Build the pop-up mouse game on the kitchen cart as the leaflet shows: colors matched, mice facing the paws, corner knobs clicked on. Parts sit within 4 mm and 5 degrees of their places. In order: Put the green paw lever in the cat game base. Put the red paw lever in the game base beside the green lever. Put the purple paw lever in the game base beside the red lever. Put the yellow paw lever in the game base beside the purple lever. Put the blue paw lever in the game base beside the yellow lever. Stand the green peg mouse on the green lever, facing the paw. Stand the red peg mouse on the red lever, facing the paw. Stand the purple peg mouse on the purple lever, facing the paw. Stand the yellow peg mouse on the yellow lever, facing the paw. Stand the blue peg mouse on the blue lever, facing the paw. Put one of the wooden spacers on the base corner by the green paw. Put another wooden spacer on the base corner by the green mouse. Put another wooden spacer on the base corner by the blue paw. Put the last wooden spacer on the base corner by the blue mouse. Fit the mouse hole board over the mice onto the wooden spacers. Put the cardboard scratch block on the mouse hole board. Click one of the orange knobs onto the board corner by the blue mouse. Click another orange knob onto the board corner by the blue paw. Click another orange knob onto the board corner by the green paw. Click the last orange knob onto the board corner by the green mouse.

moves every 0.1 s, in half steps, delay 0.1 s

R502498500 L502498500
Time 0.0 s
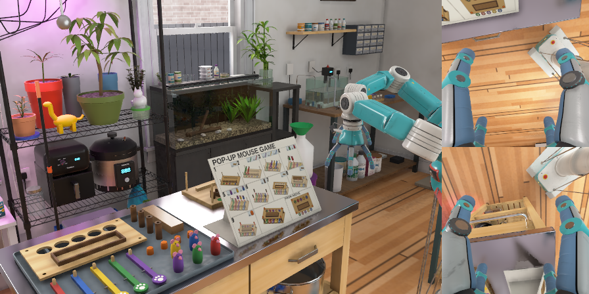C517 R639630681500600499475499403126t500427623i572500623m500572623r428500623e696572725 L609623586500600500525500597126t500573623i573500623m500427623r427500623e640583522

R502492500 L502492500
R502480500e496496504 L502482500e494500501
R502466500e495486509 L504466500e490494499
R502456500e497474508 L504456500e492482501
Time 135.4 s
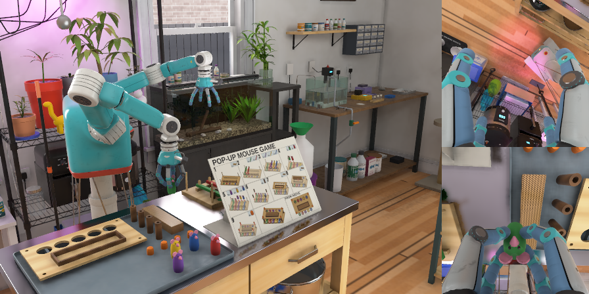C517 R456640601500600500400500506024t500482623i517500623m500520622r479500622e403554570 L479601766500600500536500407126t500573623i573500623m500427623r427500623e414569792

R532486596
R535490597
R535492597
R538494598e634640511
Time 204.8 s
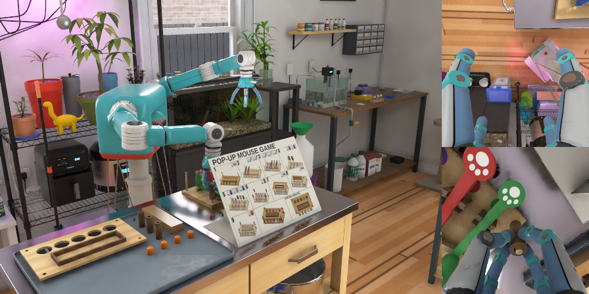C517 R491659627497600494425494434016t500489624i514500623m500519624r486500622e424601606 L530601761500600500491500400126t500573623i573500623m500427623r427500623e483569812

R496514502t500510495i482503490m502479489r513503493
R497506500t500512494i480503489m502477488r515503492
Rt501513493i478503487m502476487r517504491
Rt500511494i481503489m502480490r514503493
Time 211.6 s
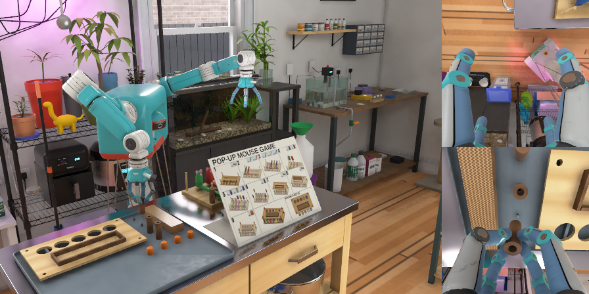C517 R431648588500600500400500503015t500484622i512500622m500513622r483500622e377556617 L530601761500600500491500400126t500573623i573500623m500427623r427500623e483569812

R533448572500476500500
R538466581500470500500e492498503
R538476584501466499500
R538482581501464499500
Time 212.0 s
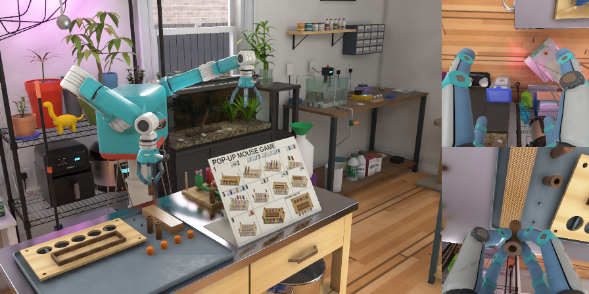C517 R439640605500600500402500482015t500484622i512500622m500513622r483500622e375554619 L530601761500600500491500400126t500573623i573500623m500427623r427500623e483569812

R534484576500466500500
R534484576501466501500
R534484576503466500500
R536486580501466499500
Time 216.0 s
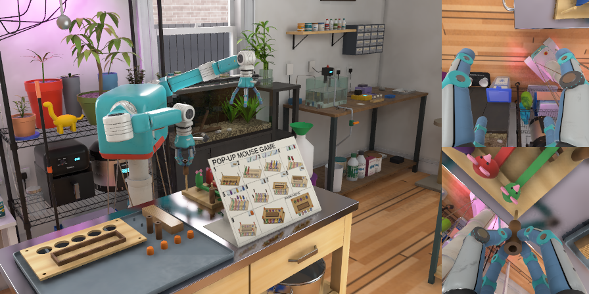C517 R463644656499600505425503434015t500484622i512500623m500513622r483500622e411592603 L530601761500600500491500400126t500573623i573500623m500427623r427500623e483569812

R497542500i483498490m497483490r519498489
R497550500i483498490m497483490r519498489
R497550500i483498490m497483490r519498489
R496544499i483498490m497483491r519498490
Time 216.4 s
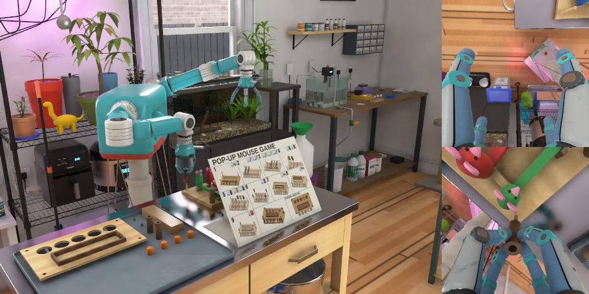C517 R463655656499600505425503434015t500484622i512500623m500513622r483500622e412597602 L530601761500600500491500400126t500573623i573500623m500427623r427500623e483569812

R496534499i483498490m497483490r519498489
R494526500i483498490m497484491r519498490
R496516499i483498490m497484491r519498490
R496508499i483498490m497484491r519498490
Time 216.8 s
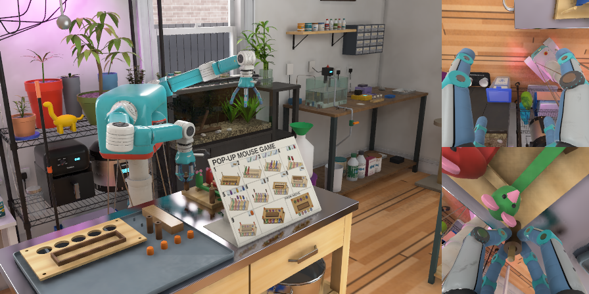C517 R463661656500600505425503434015t500484622i512500623m500513622r483500622e412600602 L530601761500600500491500400126t500573623i573500623m500427623r427500623e483569812

Ri484498490m497484491r519498490
Ri484498491m497484491r519498490
Ri484498491m497484491r519498490
Ri484498491m497484491r519498490
Rt500510495i487498493m498488493r515498492
Rt500503499i496499498m499496498r505499498
Rt500499500i501500500m500501500r499500500
Rt500498500i502500500m500502500r498500500
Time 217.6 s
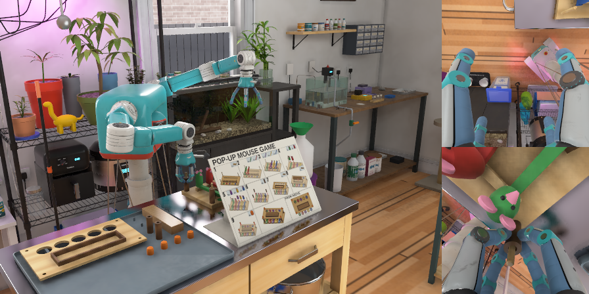C517 R463662656500600505425503434017t500483623i513500623m500513623r483500622e412601602 L530601761500600500491500400126t500573623i573500623m500427623r427500623e483569812

R496492499t500497500i503500500m500503500r497500500
R499470499t500497500i504500500m500504500r496500500
R498444496t500488500i515500500m500515501r488500501
R493428478500504500500t500485500i517500500m500517501r486500501
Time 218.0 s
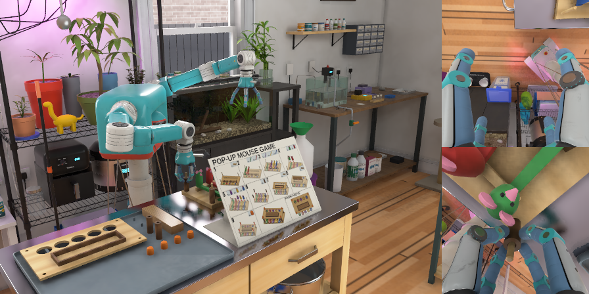C517 R463659655499600505425503434023t500480623i516500623m500516622r480500622e412599602 L530601761500600500491500400126t500573623i573500623m500427623r427500623e483569812

R486430456500510500500t500489500r489500500
R479450430500518500500i508500500m500508500r494500500
R471476413499524501500i504500500
R470494407496530502500m500502500
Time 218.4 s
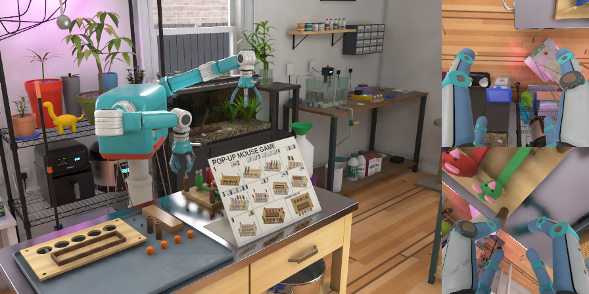C517 R459645644500600505419503442053t500466623i532500623m500532623r467500623e396578604 L530601761500600500491500400126t500573623i573500623m500427623r427500623e483569812

R472502408496532502500
R473504412499534501500
R473506415499534501500
R472508417497534500500e477472517
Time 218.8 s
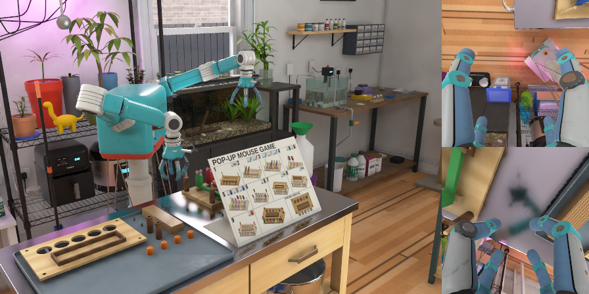C517 R453646624500600504407501464054t500466623i534500623m500533623r467500623e387564610 L530601761500600500491500400126t500573623i573500623m500427623r427500623e483569812

R473510415497534500500
R472512414497532500500
R470514410496532502500
R470512407496530502500
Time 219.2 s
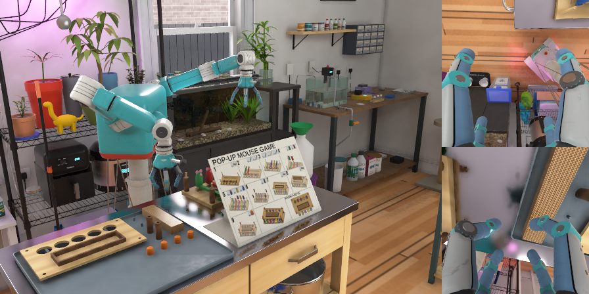C517 R447649605500600502401500488054t500466623i534500623m500533623r467500623e385561612 L530601761500600500491500400126t500573623i573500623m500427623r427500623e483569812

R470512407497526500500
R469516406497516500500
R470518410497508500500
R476522425
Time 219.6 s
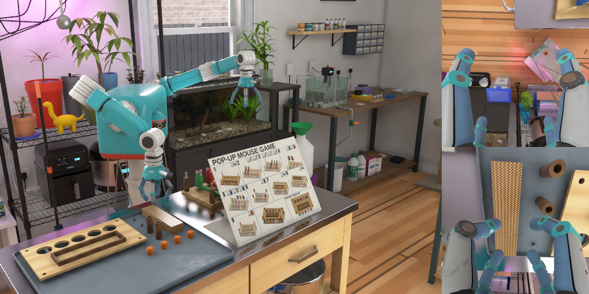C517 R441653584500600500400500504054t500466623i534500623m500533623r467500623e385563610 L530601761500600500491500400126t500573623i573500623m500427623r427500623e483569812

R483524447
R490516472
hold
hold
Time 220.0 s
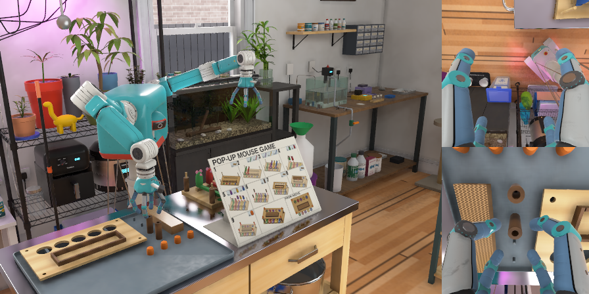C517 R438657574500600500400500505054t500466623i534500623m500533623r467500623e387567609 L530601761500600500491500400126t500573623i573500623m500427623r427500623e483569812

hold
R501504501t500504500i496500500m500495500r504500500
R503512503t500505500i495500500m500494500r505500500
R500514503t500505500r505500500
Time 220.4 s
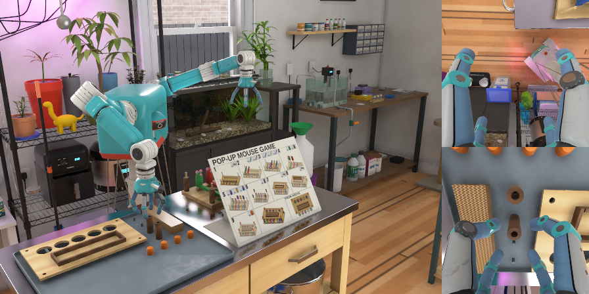C517 R439658574500600500400500505050t500468623i532500623m500531623r468500623e387567608 L530601761500600500491500400126t500573623i573500623m500427623r427500623e483569812

R499514501t500505500i495500500m500494500r505500500
R499514501t500505500i495500500m500494500r505500500
R499516501t500505500i495500500m500494500r505500500
R499516501t500505500i495500500m500494500r505500500
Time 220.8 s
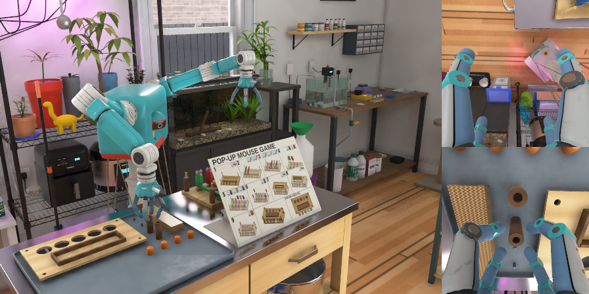C517 R439662575500600500400500505037t500474623i526500623m500525624r474500623e388569607 L530601761500600500491500400126t500573623i573500623m500427623r427500623e483569812

R499512501t500505500i495500500m500494500r505500500
R500506500t500505500i495500500m500494500r505500500
Rt500505500i495500500m500494500r505500500
R497498500t500505500i495500500m500494500r505500500
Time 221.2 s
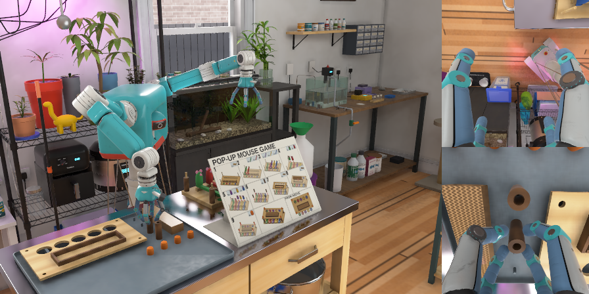C517 R439664575500600500400500505024t500480623i521500623m500518624r479500623e388570607 L530601761500600500491500400126t500573623i573500623m500427623r427500623e483569812

Rt500505500i495500500m500494500r505500500
Ri495500500m500498499r506500500
Rt500500499i500500499r506500500
Ri500500499r506500499
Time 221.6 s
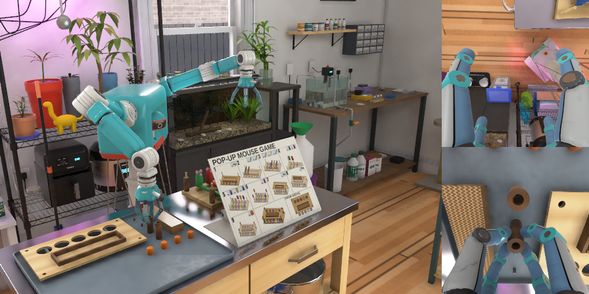C517 R439664575500600500400500505019t500484624i518500624m500516624r485500624e388570607 L530601761500600500491500400126t500573623i573500623m500427623r427500623e483569812

Rt500505498i493500497m500492497r505500497
Rt500511496i485500494m500486494r510500494
R500496500t500512495i481500492m500484492r512500493
R500490500
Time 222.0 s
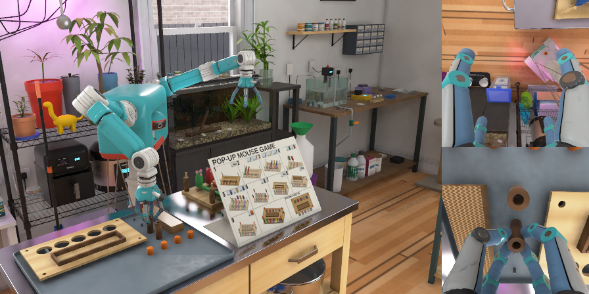C517 R439664575500600500400500505016t500484623i518500624m500514623r488500623e388570607 L530601761500600500491500400126t500573623i573500623m500427623r427500623e483569812

R500482500
R499462501m501486493
R500438503m501486493
R508420515500498500500
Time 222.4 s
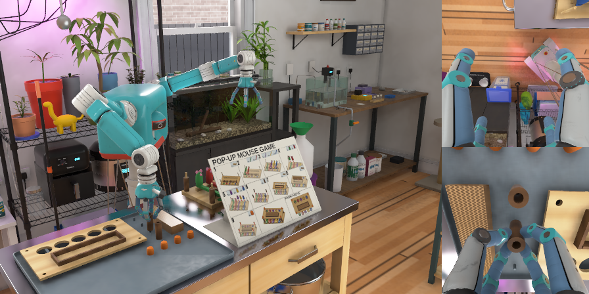C517 R439658575500600500400500505015t500485623i518500624m500513623r488500622e387566609 L530601761500600500491500400126t500573623i573500623m500427623r427500623e483569812

R518416534m501486493
R531434559500494500500i482499491m501486493
R540458578501488501500i482499491m502486493r511499494
R545474588501484501500i482499491m502486493r511499494
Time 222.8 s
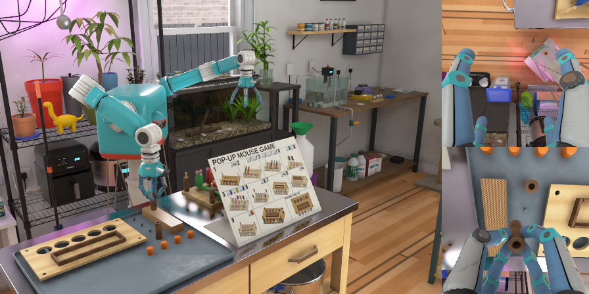C517 R444643585500600500400500501015t500485623i518500624m500513623r488500622e384560612 L530601761500600500491500400126t500573623i573500623m500427623r427500623e483569812

R550484592500484500500i482499491m502486494
R550486592501482499500i482499491m502487494r511499495
R551486590501480499500i482499491m502486494r511499495
R555480586501478499500i482499491m502486493r511499495
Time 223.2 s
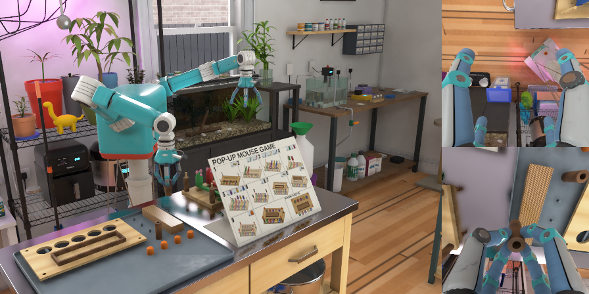C517 R455640605500600500401500488015t500485623i518500624m500513624r488500623e388564610 L530601761500600500491500400126t500573623i573500623m500427623r427500623e483569812

R560474580501478499500i482499491m503486493r511499494
R570474572500478500500i482499491m503486493r511499494
R576480565500478500500i482499491m503486493r510499494e595606474
R582488564500478500500i481499490m503487492r510499494
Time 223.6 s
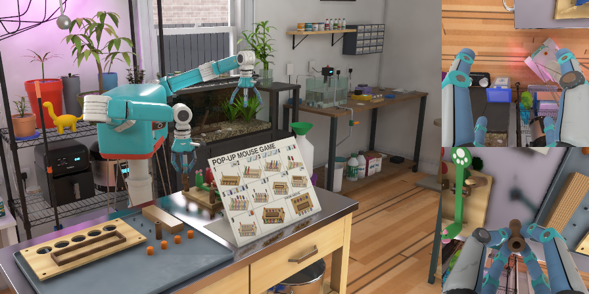C517 R469635622500600500404500471015t500484623i518500624m500513624r488500623e402585602 L530601761500600500491500400126t500573623i573500623m500427623r427500623e483569813

R583492566500476500500i481499490m503487492r510499494
R581496566500476500500t501511495i481499490m503487493r510499495
R581498566500478500500i481499490m503487494r510499495e603532532
R581498566501478499500t501512494i481499490m503487494r510498495e597512541
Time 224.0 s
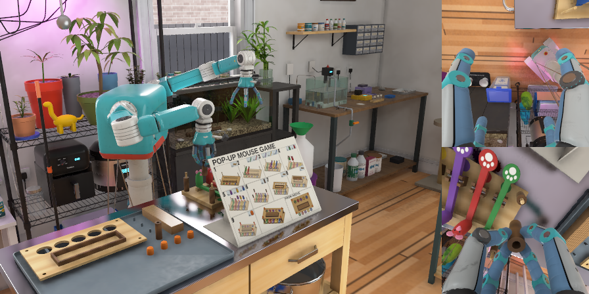C517 R488634636499600500411499455015t500484623i518500624m500513623r488500622e427597607 L530601761500600500491500400126t500573623i573500623m500427623r427500623e483569813

R581496566501480499500t501512494i481498490m503487494r510498495e592500547
R579496565499482499500t501512494i480498489m503486493r510498495e587496553
R582494564499482499500t501512494i480498489m504486493r510498495e582496559
R582496564500482497500t501513493i479498488m504485492r511498494e582502567
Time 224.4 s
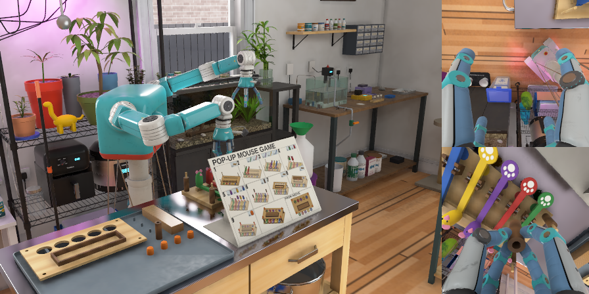C517 R506634650499600500419499442015t500485623i518500624m500513623r488500622e447597619 L530601761500600500491500400126t500573623i573500623m500427623r427500623e483569812

R579496565501484499500t501514493i478498487m504484491r513498493
R579496565500490500500t501515492i477498487m504482490r515498492
R580494563500494497500t501515492i477498487m504481490r515498492
R578496563500496497500t501515492i477498487m504482490r515498492
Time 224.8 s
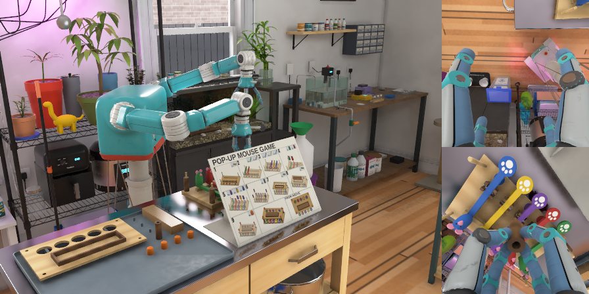C517 R523634663499600500424499435015t500485623i517500623m500513623r488500622e460597632 L530601761500600500491500400126t500573623i573500623m500427623r427500623e483570812

R575496561t501515492i477498487m504482490r514498492
R561498549499500499500t501515492i477498487m504482490r514498492
R543496536t501515492i477498487m504482490r514498492
R522496517t501515492i477498487m504483490r514498492
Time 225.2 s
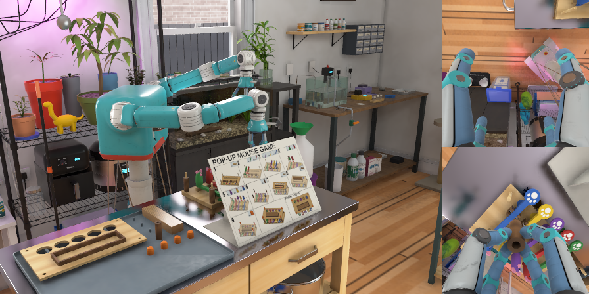C517 R540634676499600500426499433015t500485623i517500623m500513623r488500622e472593658 L530601761500600500491500400126t500573623i573500623m500427623r427500623e483570812

Rt501515492i477498487m504483490r514498492
Rt501515492i477498487m505483490r514498492
Rt501515492i477498487m505483491r514498493
Rt501515492i477498487m505483491r513498493
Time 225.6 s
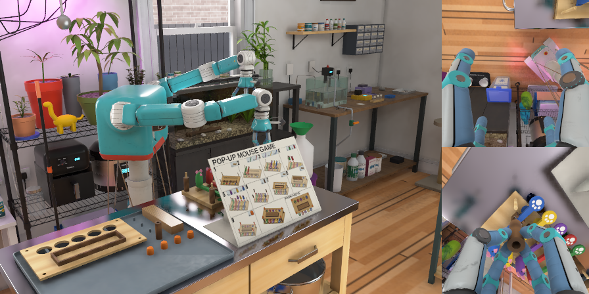C517 R542634677500600500426500433015t500485623i517500623m500513623r488500622e473593659 L530601761500600500491500400126t500573623i573500623m500427623r427500623e483570812

Rt501515492i477498487m505483491r513498493 B507500500
Rt501515492i477498487m505483491r513497493 B517500500
Rt501515492i477498487m505483491r513497493 B518500500
Rt501515492i477498487m505483491r513497493 B510500500
